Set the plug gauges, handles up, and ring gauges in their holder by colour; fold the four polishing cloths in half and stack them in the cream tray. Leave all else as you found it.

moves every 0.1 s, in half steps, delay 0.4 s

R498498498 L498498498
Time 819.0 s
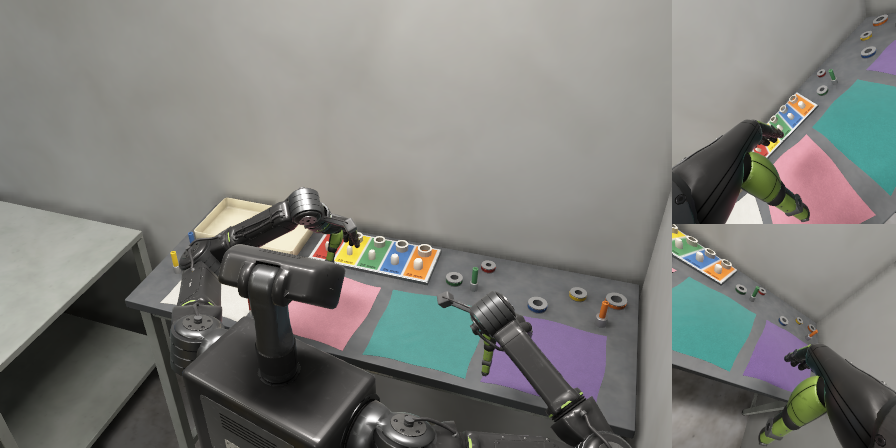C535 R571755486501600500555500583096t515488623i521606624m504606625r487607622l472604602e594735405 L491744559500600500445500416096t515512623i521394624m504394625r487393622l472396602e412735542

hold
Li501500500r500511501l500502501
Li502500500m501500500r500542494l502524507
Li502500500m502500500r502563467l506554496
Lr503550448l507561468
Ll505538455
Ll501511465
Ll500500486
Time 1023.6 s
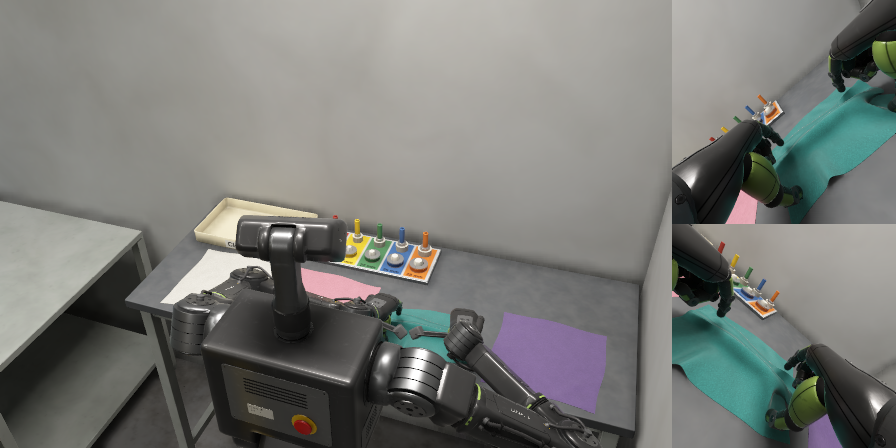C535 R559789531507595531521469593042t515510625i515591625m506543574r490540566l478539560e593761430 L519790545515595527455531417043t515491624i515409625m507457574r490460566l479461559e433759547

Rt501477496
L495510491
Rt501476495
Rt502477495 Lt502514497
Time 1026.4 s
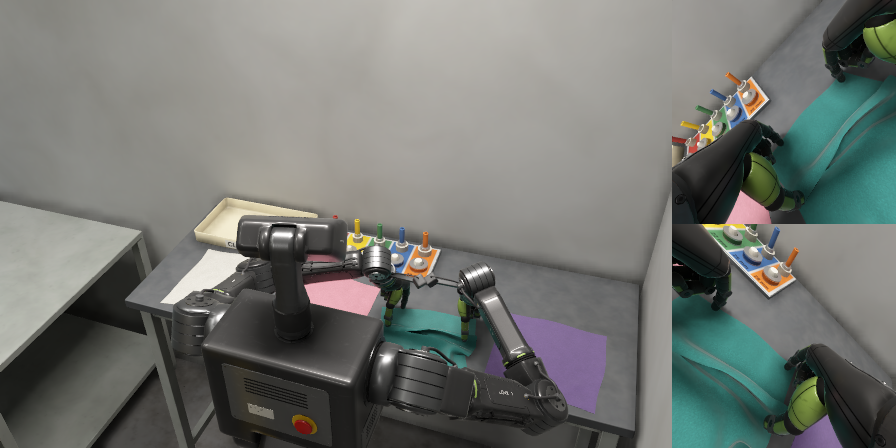C535 R565789542497599484522517596049t515503624i515591625m506543574r490540566l478539560e587767460 L523790556492599486453484413049t516497624i515409625m507457574r490460566l479461559e439752549

hold
R498498500500500500500
R498498500
hold
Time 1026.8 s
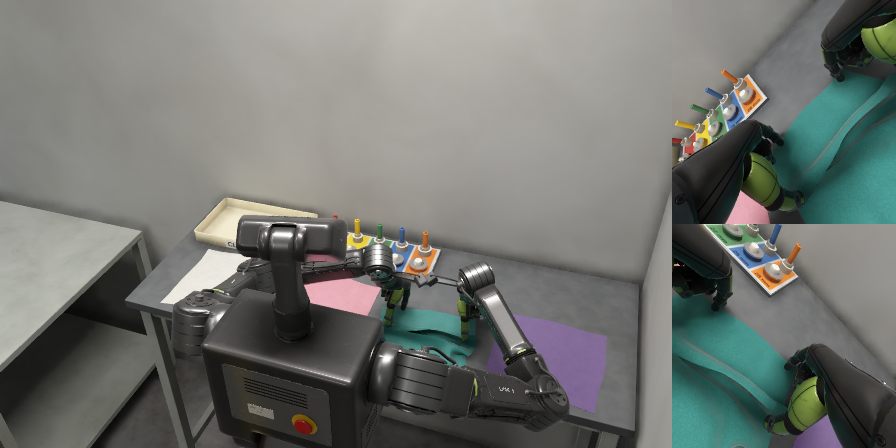C535 R565790543497598482522518596049t515503624i515591625m506543574r490540566l478539560e587765461 L523791556491598484453482414049t516497624i515409625m507457574r490460566l479461559e440752549

L498500498
R496500497 L496502497
hold
R498502498 L496500499
L498500500
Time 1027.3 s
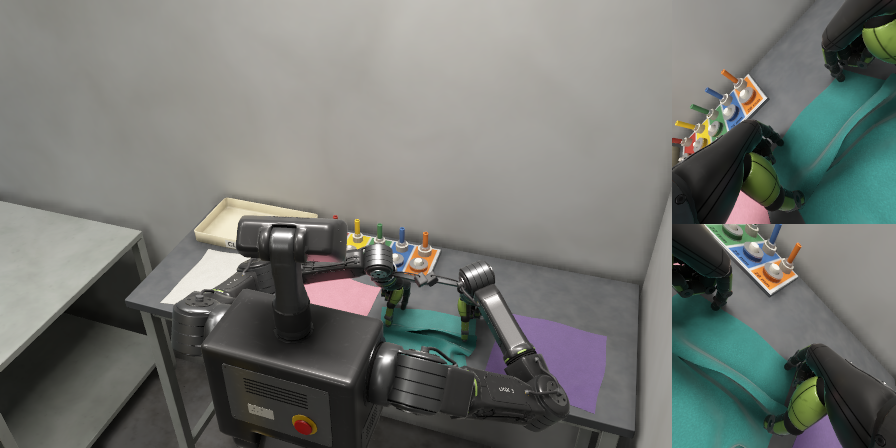C535 R566789543496598482521518596049t515503624i515591625m506543574r490540566l478539560e587765461 L523790556491598484453482414049t516497624i515409625m507457574r490460566l479461559e440752549

R498500500 L498502500
R499502504 L499502504
R503502509 L502502511
R504502511 L504502515
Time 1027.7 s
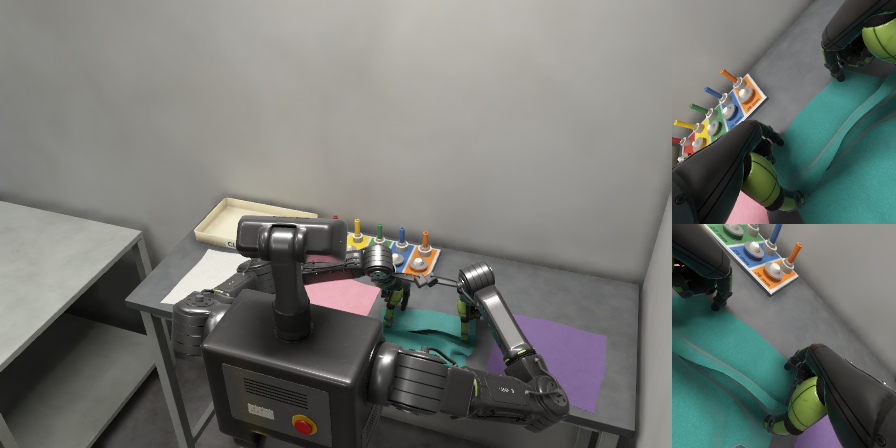C535 R565790542496598482521518596049t515503624i515591625m506543574r490540566l478539560e587765461 L523791556491598484453482414049t516497624i515409625m507457574r490460566l479461559e440752549

R504502513 L503502517i500496500
R504502513i500504499 L503504517
R504502513i500507499 L501504516i499493499
R506502513i500508499 L501504518500500500500i499491499
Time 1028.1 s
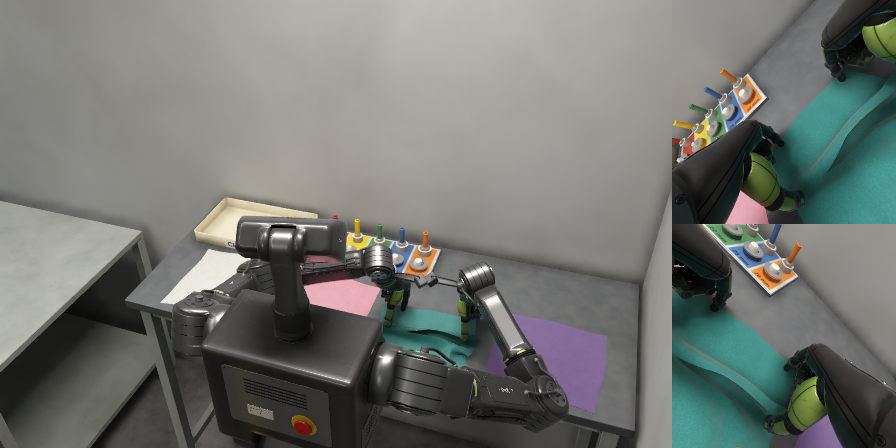C535 R566790543496598482521518596048t515503624i515588626m506543574r490540566l478539560e587765462 L523791557491598484453482414048t516497624i515412626m507457574r490460566l479461559e440753549

R504502513i500508499 L501504518i499489499
R504502513i499508499 L503504517i499489499
R504504513i499509500 L501504516i500488499
R504502515 L501504518i500487498
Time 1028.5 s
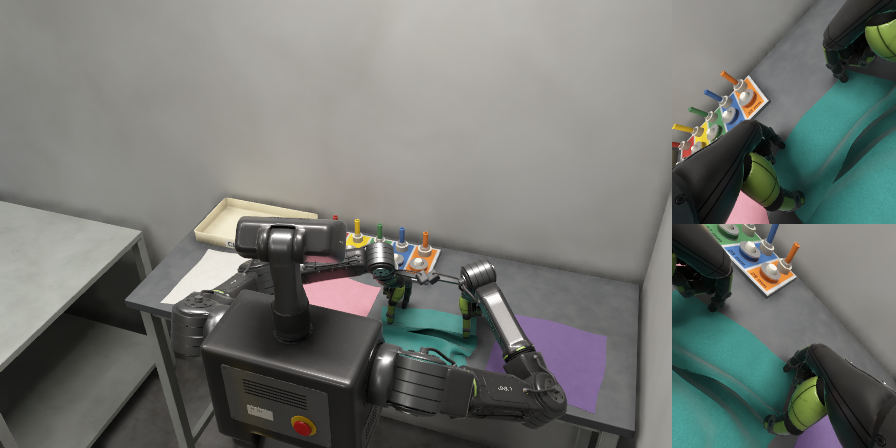C535 R567790546496598482521518596047t515503624i515587625m506543574r490540566l478539560e587765464 L525792561491598485452482414046t516497624i515415626m507457574r490460566l479461559e441752549

R506504515i499510499 L503504519
R506504515i500509499 L503504519i499489498
R504504513 L503504519
R504504513i500509499 L503504519
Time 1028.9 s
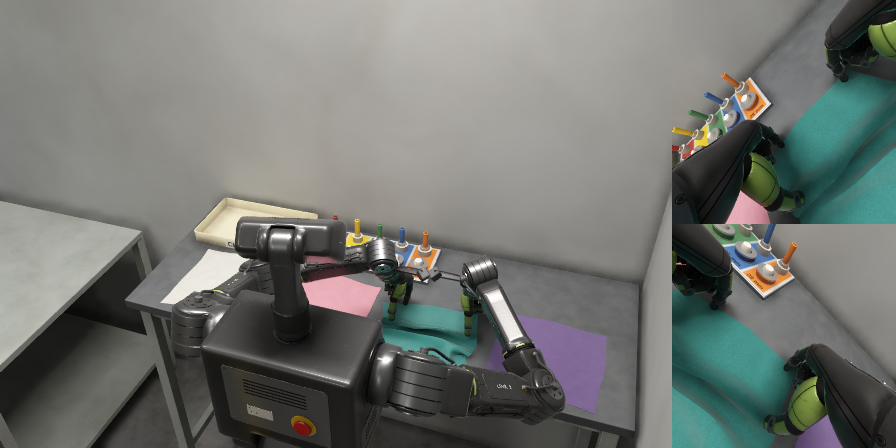C535 R568790548496598483521518596048t515503624i515588625m506543574r490540566l478539560e586764465 L526791563492598485452483414047t516497624i515413626m507457574r490460566l479461559e442751549

R504504513 L501504518
R506504515 L501504518i500492499
R504504515i499508498 L501504518
R504504513i499508498 L501504516
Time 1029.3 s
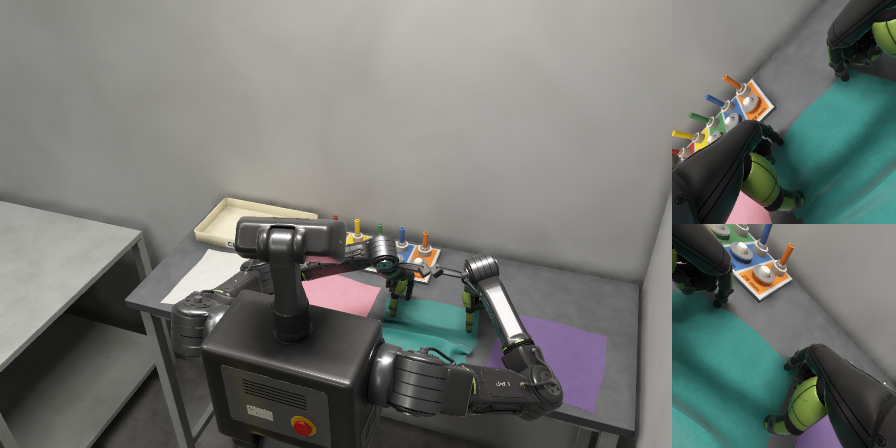C535 R570790551496598483521518596049t515503624i515590626m506543574r490540566l478539560e586764467 L527792567492598485452483414050t515497624i515408625m507457574r490460566l479461559e443751549

R504504513 L501504516i500494499
L500504512i500494500
Li500495500
Ri499506499
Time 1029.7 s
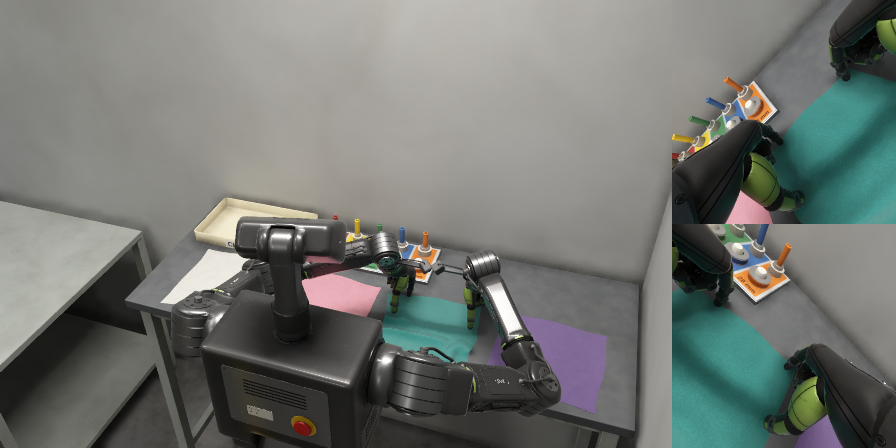C535 R571790554496598483521518596049t515503624i515591626m506543574r490540566l478539560e585763469 L528791570492599485452483414050t515497624i515407625m507457574r490460566l479461559e444750548

L498506502i499494499
Ri500505499
R498498500 L496500501i499494499
R498492500500500500500 L496494501
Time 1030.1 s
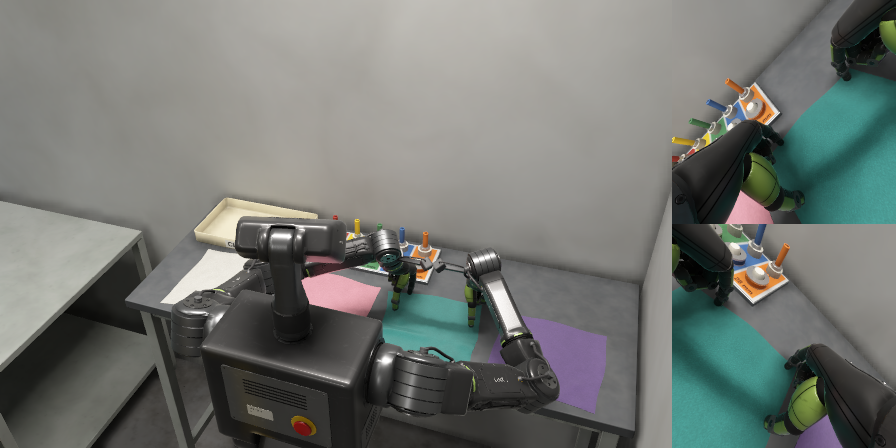C535 R572790556496598483521518596050t515503624i515592625m506543574r490540566l478539560e585763471 L528791572492599485452483414050t515497624i515409626m507457574r490460566l479461559e445749548

R498482500502500500500i500503500 L496486499500498500500
R497474495504500499500t500507500i500491501 L497476493502500498500t499493500i500503500
R494474489504502499500t500513500i500484501 L494472489505500497500t500487500i501512500
R491478482506502499500t500513500i500486500 L488476484507500497500t500487500i501513500
R490488474507500497500t500510500i500487500 L484486475507500497500t500490500i500512500
R488496465509500497500t501502500i501497500 L481496466507500495500t500497500i500511500
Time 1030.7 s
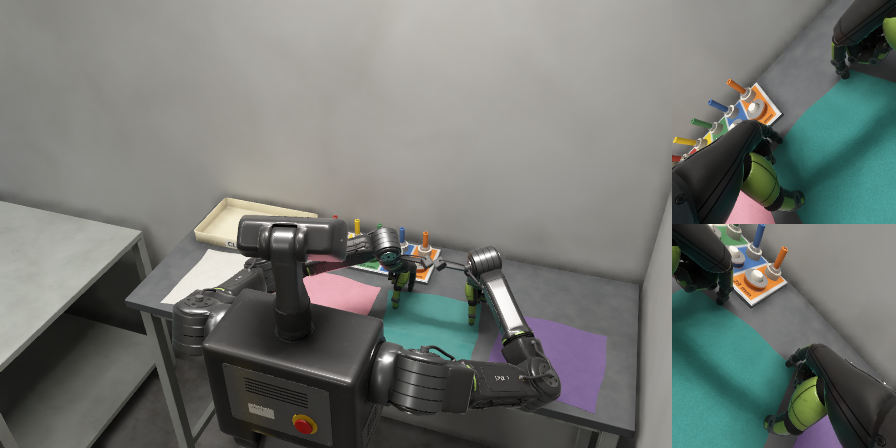C535 R572788556496599484521517596052t515503624i515597624m506543574r490540566l478539560e585762471 L528790573492599485453483414052t515497624i514403625m507457574r490460566l479461559e445749549

R486500461508500499500t501509499i501491499m500500498r500501498l501500498 L480500462507500495500t500498500i500506500
R487500459508500499500t500502500i500497500m500501500r500501500l501500500 L478500462507498497500t500499500i500505500
R486500463508500499500t500503500i500494500m500500499e505510460 L478502462507500497500
R487502467506500499500t501510498i501488498m500500498r500500498l500500498e502512464 L479502466507500497500t501492499i501509499m500500498r500500498l500500499
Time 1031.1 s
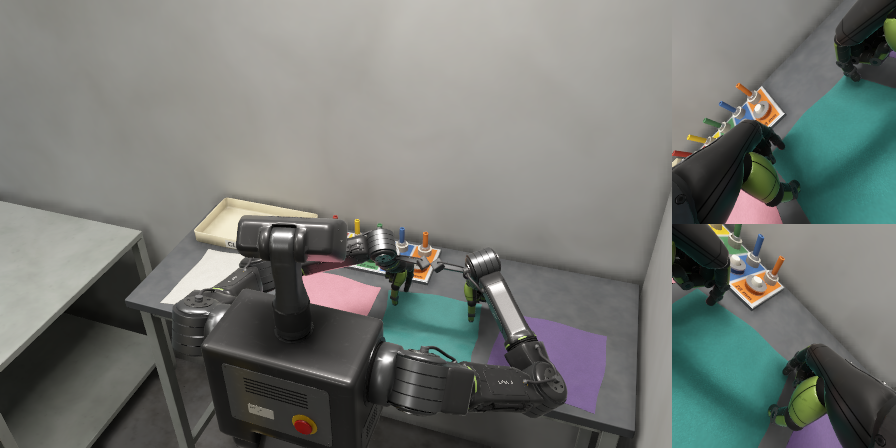C535 R570785551498599490522511597028t515517624i515577625m506543574r490540566l478539560e588762465 L526786568495599491452489413029t515483624i515421625m507457574r490460566l479461559e441750550

R489502472504500499500t500498500i500501500m500500501r500500501l500500501 L484502473505500497500t500497500i500503500m499500500r499500500l500501500
R492500476504500499500i499505501l500500501 L487500480502500498500t501490498i501510498m500500498r500500498l500500499
R493500483m500500502 L490500484502500498500t499503501i499496501m500500501r500500501l500500501
R494500489502500498500 L492500487
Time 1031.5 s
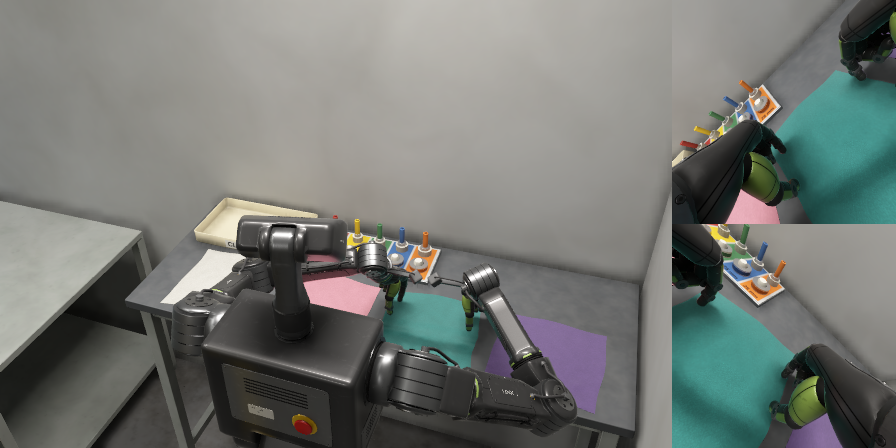C535 R568786544498600495522505597022t515521624i515572625m506544573r490541566l479539559e590764457 L522787561497600495452495412026t515482624i515425625m507457574r490460566l479461559e437752549

R495498493 Lt499506501
L496498497
hold
L498498498
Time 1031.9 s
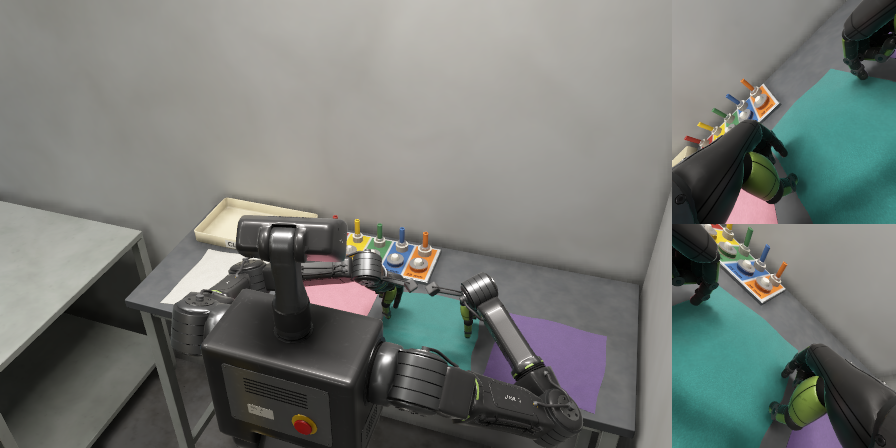C535 R566786539499600498523502597025t515519624i515574626m506544574r490541566l479539560e591764451 L520787556499600498452498412021t515478624i515428625m506457574r490460566l478461559e435754549

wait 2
R498500500500498500500 L496500497
R498504500 L496502497502498500500
R498506500500498500500 L496506499502496498500e500498500
R500508502500496500500 L498510498500496498500
R500512502500494500500 L496512497500496500500
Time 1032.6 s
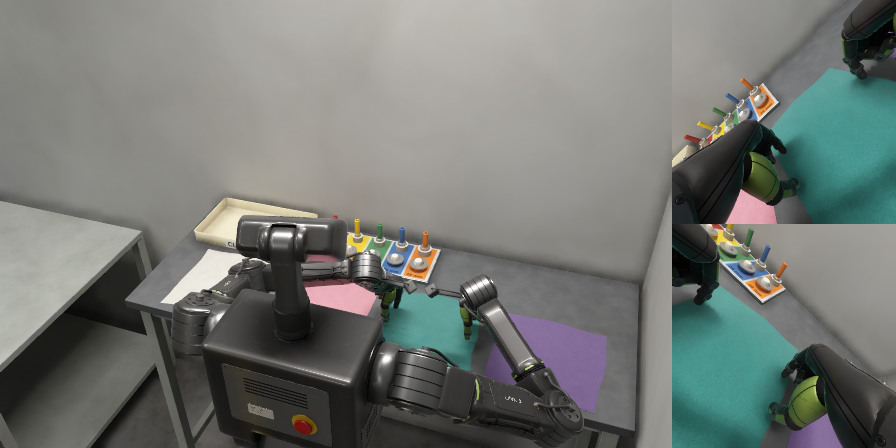C535 R566786539500600498522502597025t515519624i515574626m506544574r490541566l479539560e591764450 L520787556499600498452498412024t515481624i515426626m506457574r490460566l478461560e435754549

R500516502500494500500 L497514495500494500500
R500512502500494500500 L496512497
R498506502 L496508497502496500500
R498502502 L496504497
